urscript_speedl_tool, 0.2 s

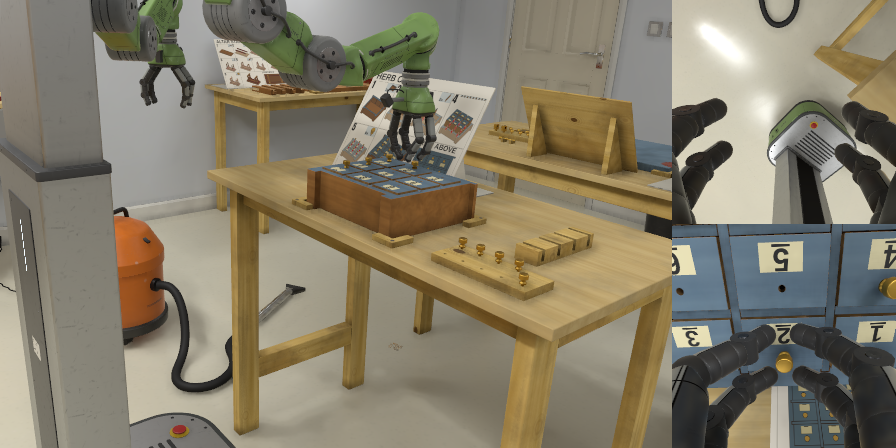R 176 306 1396, 0 100 0, -61 0 79, 10, tips 18 -13 146, 18 12 147, -18 14 146, -18 -13 147. L -441 260 1736, 0 100 0, 98 0 -21, 83, tips 18 49 146, 18 -50 146, -18 -49 147, -18 50 147. Base. Camera 435, 1 32 95, 100 -4 0

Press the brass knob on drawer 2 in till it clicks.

speedl(in_tool([0.000, -0.001, 0.003, 0.00, 0.00, 0.00]), a=5) # right
rq_move(253) # right
set_thumb([0.000, 0.011, 0.000]) # right
set_index([0.000, -0.018, 0.000]) # right
set_middle([0.000, -0.015, 0.000]) # right
set_ring([0.000, 0.013, 0.000]) # right
speedl(in_tool([0.000, 0.000, 0.000, 0.00, 0.00, 0.00]), a=5) # left
rq_move(86) # left
set_thumb([0.000, 0.000, 0.000]) # left
set_index([0.000, 0.000, 0.000]) # left
set_middle([0.000, 0.000, 0.000]) # left
set_ring([0.000, 0.000, 0.000]) # left
set_base([0.000, 0.000, 0.00])
